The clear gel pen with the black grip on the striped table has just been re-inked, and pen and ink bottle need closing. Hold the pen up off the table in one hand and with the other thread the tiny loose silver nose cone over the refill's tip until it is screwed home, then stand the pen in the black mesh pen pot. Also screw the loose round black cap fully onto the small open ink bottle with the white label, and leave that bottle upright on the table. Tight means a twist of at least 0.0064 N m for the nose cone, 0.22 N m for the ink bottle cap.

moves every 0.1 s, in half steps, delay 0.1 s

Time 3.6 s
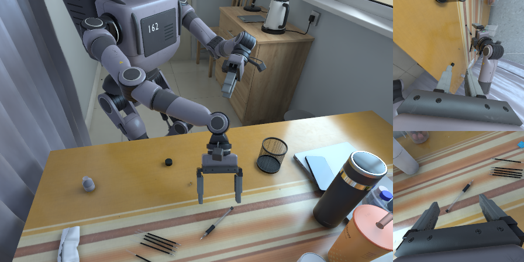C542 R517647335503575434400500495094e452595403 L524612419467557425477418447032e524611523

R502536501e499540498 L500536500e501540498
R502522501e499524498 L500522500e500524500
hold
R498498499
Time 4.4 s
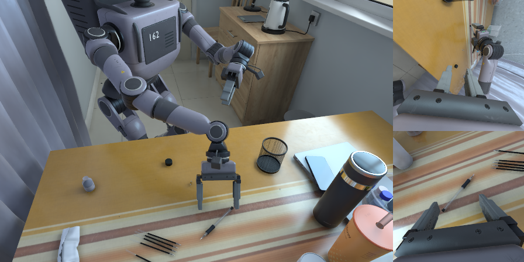C542 R517652335503575434400500495094e451600403 L524618419467557425477418447032e524617523

R499504496500498500500
R500506494
R499506489500498500500
R498506491
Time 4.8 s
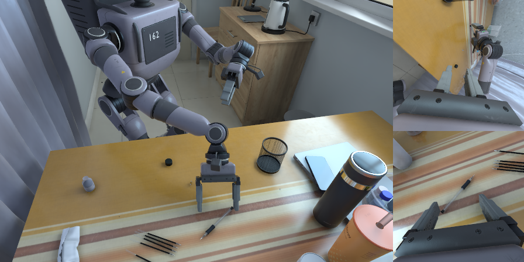C542 R517653333504575434400500493094e452601403 L524618419467557425477418447032e524617523

R497506491500498500500
R497506491500496500500
R498506491
R499506489501498498500
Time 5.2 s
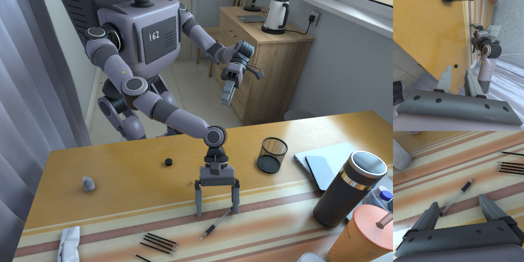C542 R517654331505575435400500491094e452601403 L524618419467557425477418447032e524617523

R498506491
R496506493502498501500
R493504496
R489504497502498501500
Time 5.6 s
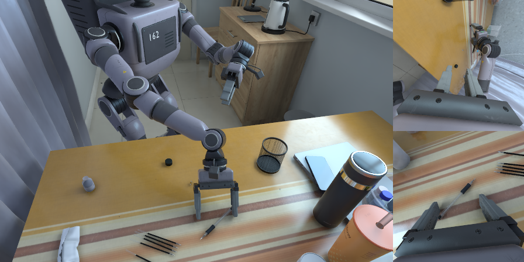C542 R516655330507576435400500490093e452601404 L524618419467557425477418447032e524617523

R500502500500500500500
R504502499500502500500
R506502500
hold
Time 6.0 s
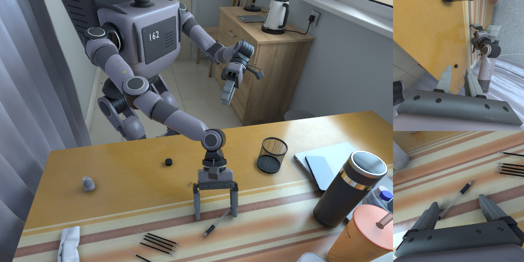C542 R516655330506576436400500491094e453601404 L524618419467557425477418447032e524617523

hold
hold
R500502500502498501500
R498502499
R494502498502498501500
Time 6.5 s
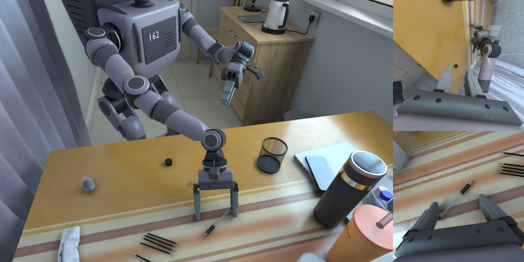C542 R516655330506577436401500490094e453601404 L524618419467557425477418447032e524617523

R490500499503500503500
R485500500503500503500
R487500500504500501500
R488500498504500499500
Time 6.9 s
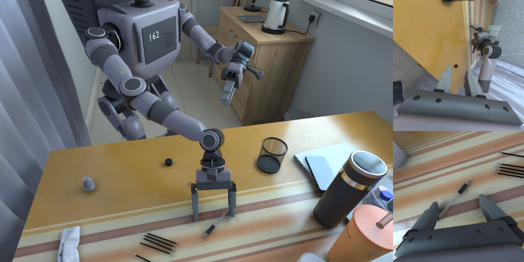C542 R514655330506579438401499489094e450601402 L524618419467557425477418447032e524617523

R487500500
R489500503502500501500
R489500503504502501500
R491500503
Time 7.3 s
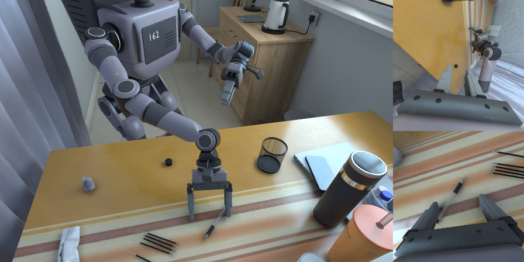C542 R511655330505580440401499490094e446601399 L524618419467557425477418447032e524617523

R489500503502502501500
R489500503502502501500
R491500503
R491502502502500501500
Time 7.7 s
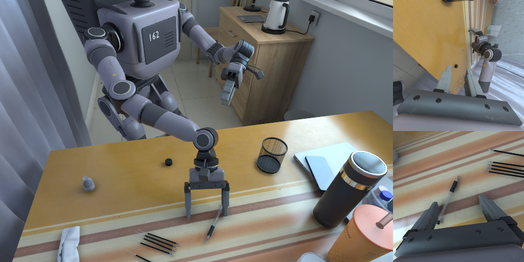C542 R509655331504581441400499491094e443601397 L524618419467557425477418447032e524617523

R495502503502500501500
R498500501
hold
hold
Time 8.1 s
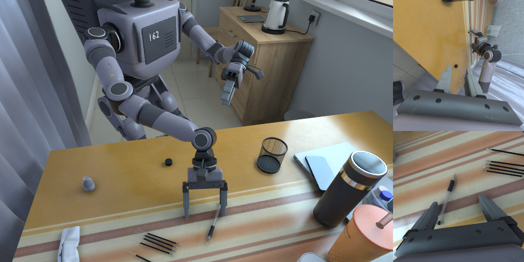C542 R508655331504581442400499491094e442601397 L524618419467557425477418447032e524617523

R502500501500500500460
R506500502500502500460
R511500505500504500460
R517502507500504500460
R517502507500504500460
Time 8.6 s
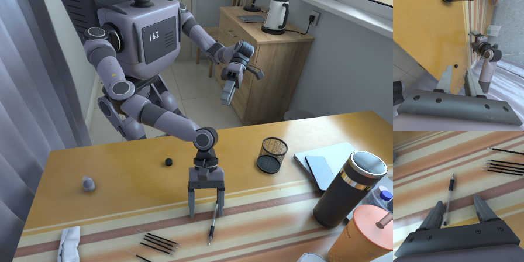C542 R510655332503581442400499493045e446601399 L524618419467557425477418447032e524617523

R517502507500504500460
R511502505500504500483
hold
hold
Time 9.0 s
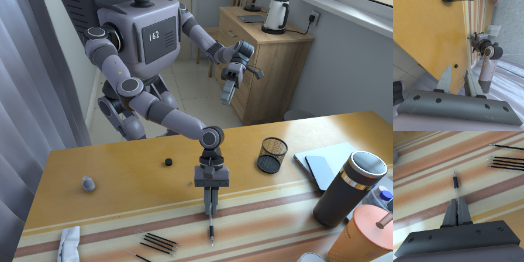C542 R513655333502581442400499496008e450601402 L524618419467557425477418447032e524617523

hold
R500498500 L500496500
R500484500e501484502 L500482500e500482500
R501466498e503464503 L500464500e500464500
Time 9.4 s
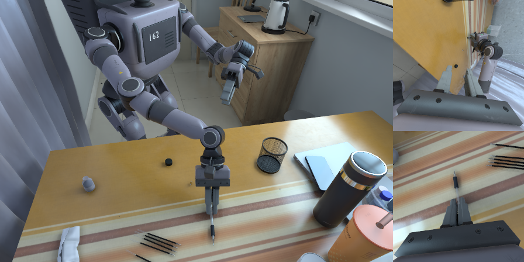C542 R513654333502581442400499496008e450599402 L524616419467558425477418447032e524615523

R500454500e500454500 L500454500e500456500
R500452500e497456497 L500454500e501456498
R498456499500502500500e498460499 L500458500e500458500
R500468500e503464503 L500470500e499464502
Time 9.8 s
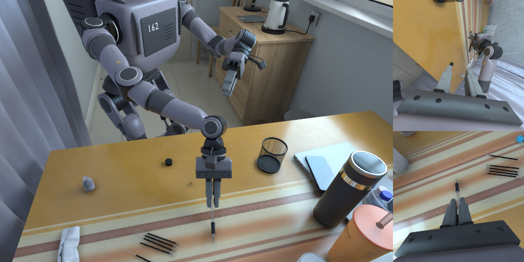C542 R513643333502581442400499496001e450589401 L524606419467557425477418447032e524606523

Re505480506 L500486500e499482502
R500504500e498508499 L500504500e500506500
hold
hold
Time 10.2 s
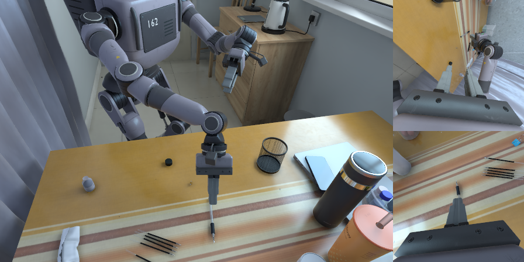C542 R513643333501581442400499497000e450589402 L524605419467558425477418447032e524605523

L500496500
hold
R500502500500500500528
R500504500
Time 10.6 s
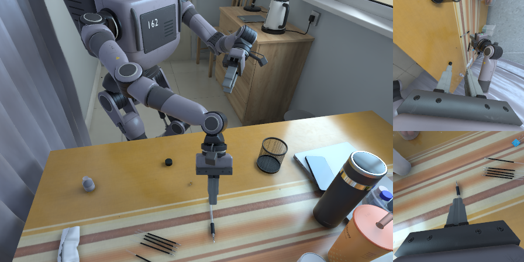C542 R513642333501581442400499497000e450589402 L524605419467557425477418447032e524604523

R499510502
R499518504498498499500
R499522504
R499526504498500499500
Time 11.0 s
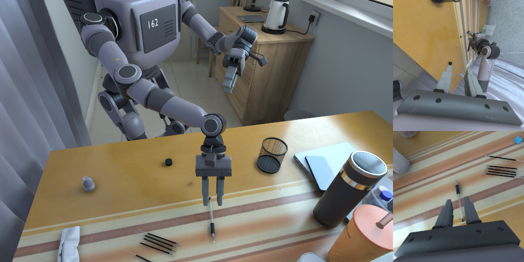C542 R512646334502581441400500496028e449590402 L524605419467557425477418447032e524604523

R500530506498500499500
R501532502498498499500
R500530500
R500520500
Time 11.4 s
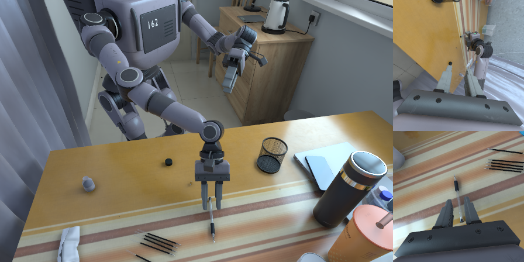C542 R512653334503580440400500495028e450593403 L524605419467557425477418447032e524604523

R500510500
hold
R500502500
hold
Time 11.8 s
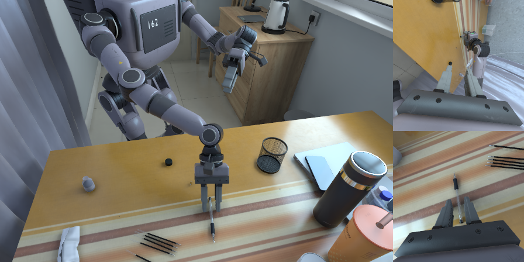C542 R513654335503580440400500495028e451594404 L524605419467557425477418447032e524604523

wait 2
R500502500
R500506500
R500508500
R500506500
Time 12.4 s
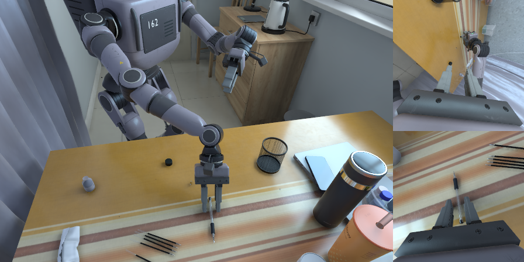C542 R513655335503580440400500495028e451594405 L524605419467557425477418447032e524604523

R500508500
R500500500
hold
hold
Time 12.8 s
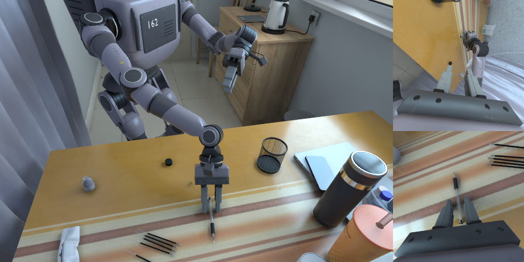C542 R513655335503580440400500495028e451594404 L524605419467557425477418447032e524604523

hold
hold
hold
R500500500500500500472
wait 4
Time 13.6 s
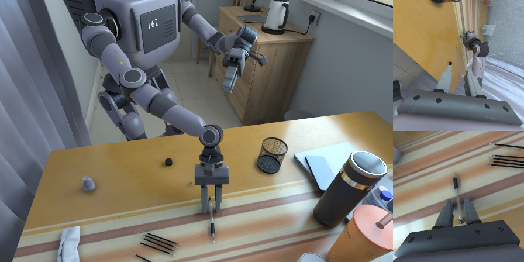C542 R513655335503580440400500495009e451594404 L524605419467557425477418447032e524604523

hold
hold
hold
R499494502
R499486504
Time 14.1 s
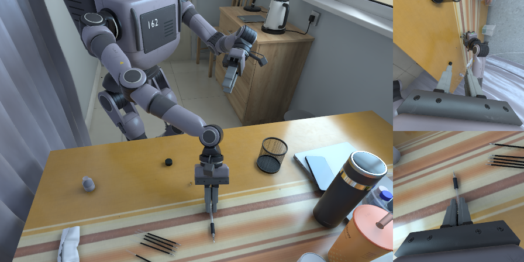C542 R513655335503580440400500495008e451594404 L524605419467557425477418447032e524604523

R498470512
R501454525501498498500
R498442541501492496500
R495438559504486495500
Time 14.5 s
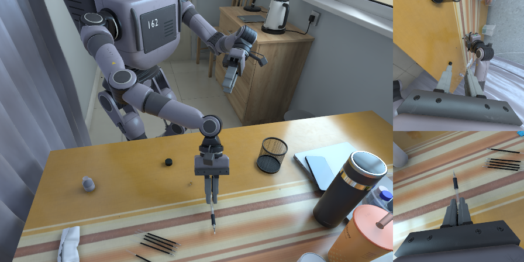C542 R512645340506580440400501492008e441592397 L524605419467557425477418447032e524604523

R493442571506478495500
R495448578506470494500
R496452582507466492500
R495454584507466490500
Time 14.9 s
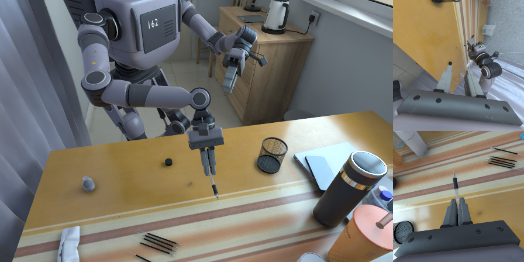C542 R511633357522581446404507472008e426589390 L524605419467557425477418447032e524604523

R495454586509466490500
R493454586509464490500
R493454586507464492500
R494454588507464492500
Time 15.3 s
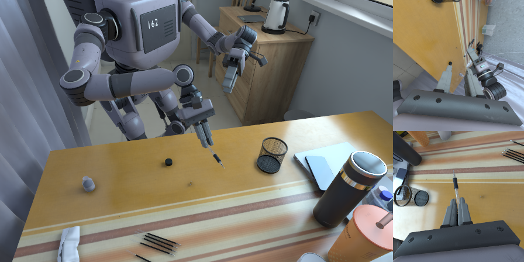C542 R509623376541581459416516448008e416587387 L524605419467557425477418447032e524604523

R496454589507464490500
R495454586507464490500
R493452586507464490500
R492452588507464492500
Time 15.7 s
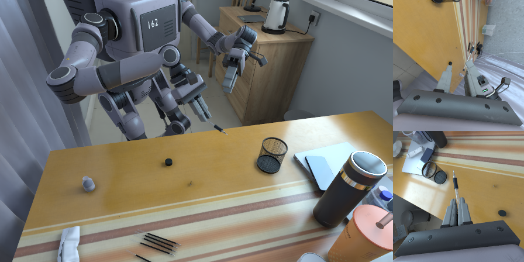C542 R507612395556579476434525429008e410584386 L524605419467557425477418447032e524604523

R499460585507466492500
R505470581507468492500e501488498
R510482572506472494500e509492498
R514494563506478494500e518506503
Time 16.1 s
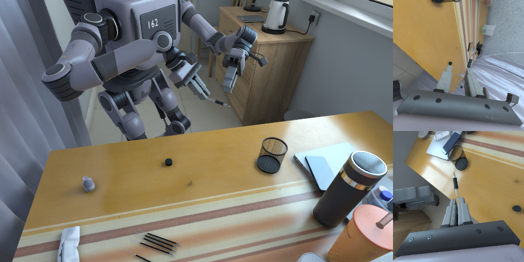C542 R508606413564577494454531417008e410582386 L524605419467558425477418447032e524605523

R516500544504486495500e518510503
R512502529503490497500
hold
R501502502
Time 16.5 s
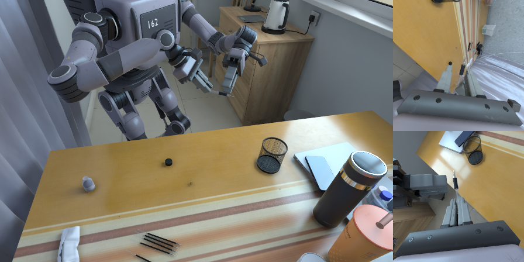C542 R510606420566575501462535414008e412584386 L524605419467557425477418447032e524604523

R500500500
R500500500
hold
L496500493
L492502485
L486506477499500498500
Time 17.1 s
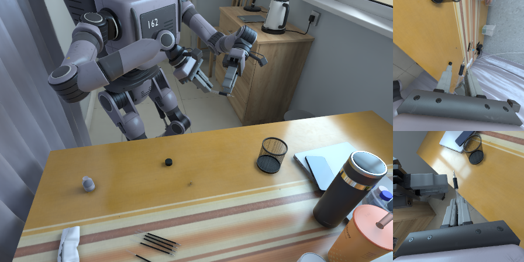C542 R510606420566575501462535414008e412584386 L523605418467557425477418447032e524604522

L485512473
L488512478
L492510485
hold
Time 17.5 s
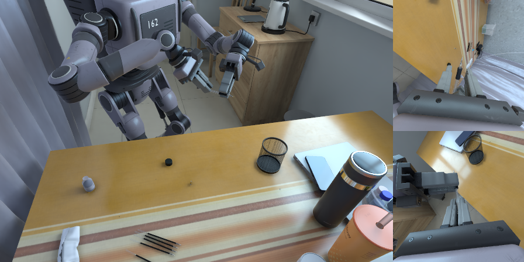C542 R510606420566575501462535414008e413584386 L521607413467557425476418448032e521603519

hold
L500500500500500500468
hold
hold
hold
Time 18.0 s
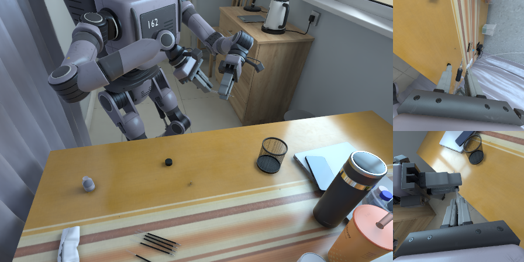C542 R510606420566575501462535414008e412584386 L520607413467557425476418448024e521603519

hold
hold
hold
hold
R500500500500500500522
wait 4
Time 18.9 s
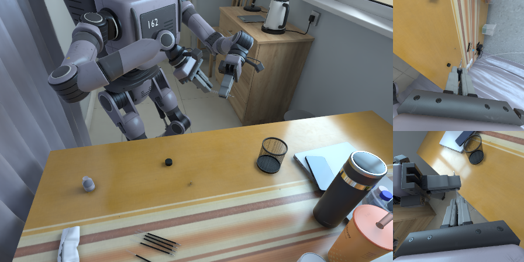C542 R510606420566575501462535414010e412584386 L520607413467557425476418448010e521603519

hold
R496496499
R492490500
R484486497498498501500
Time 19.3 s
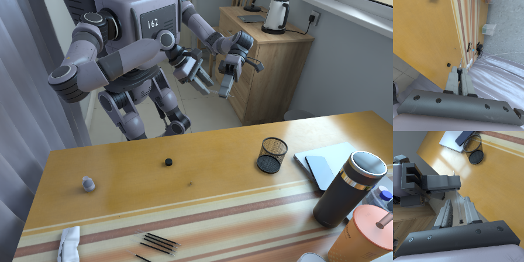C542 R510605420566575501462535414030e412584386 L520607413467557425476418448010e521603519

R476484489497496503500
R475494473495490509500
R479512458493484515500 L500500500499502498500
R485530445492480519500 L500500500496506493500
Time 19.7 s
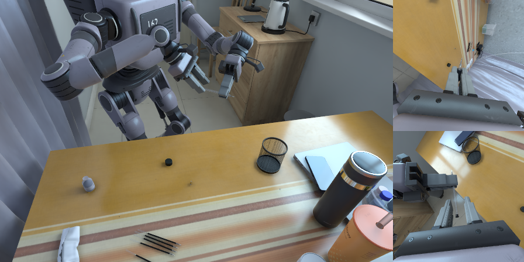C542 R505603416562578503466530411030e407581386 L520607413467557425476418448010e521603519

R490544436492476520500 L500500500493510488500
R492550431489474522500 L500500500493514481500
R492552429489472524500 L500500500491518476500
R492552431489472524500 L500500500489520474500
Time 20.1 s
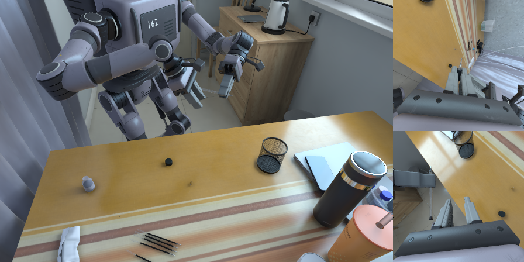C542 R502613402548587507479519404030e407582386 L520607413467557425462419455010e522602519

R492552431489472522500 L500500500487520473500
R492552431489472522500 L500500500487520473500
R492550431487474523500 L500500500487522473500
R492548429487474523500 L502500501488522471500
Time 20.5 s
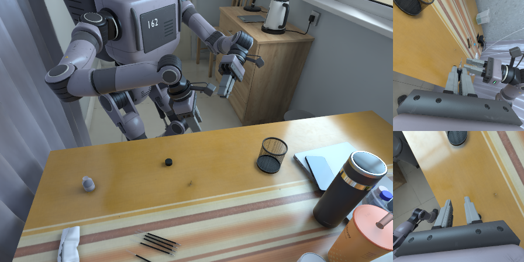C542 R501625386530595509498510401030e414584387 L520607413467557425440426470010e523602520

R490550428489472522500 L502500501490520472500
R491552433489474522500 L500500500489520474500
R492552437488476519500 L498500499487522473500
R494554444491480516500 L500500500487522473500
